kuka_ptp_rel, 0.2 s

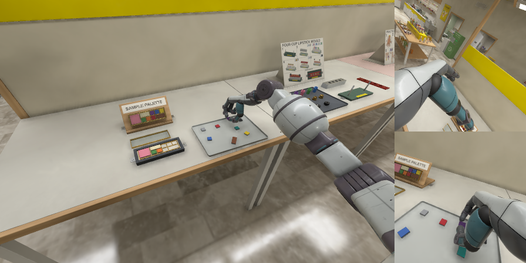R joints 57 48 -14 83 68 -66 5, 815 -461 40, 1 34 -94, 100 6 3, 6, tips 24 37 134, 27 73 136, 9 54 84. L joints 125 43 -56 135 48 -115 149, 621 99 580, 76 -48 -44, -53 -85 0, 119, tips 21 14 152, 30 -130 154, 6 -130 154. Torso joints 449. Head -23 40. Camera 210 -33 565, 70 -30 -65, -39 -92 0

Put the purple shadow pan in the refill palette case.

R: PTP_REL {A1 -3.58, A2 -0.71, A3 0.43, A4 8.13, A5 -5.69, A6 4.17, A7 5.64}
R: GRIP(0.0)
R: SET_middle({middle_x 0.0, middle_y 0.0, middle_z -3.3})
L: PTP_REL {A1 -0.02, A2 -0.03, A3 -0.05, A4 -0.07, A5 -0.05, A6 0.04, A7 -0.03}
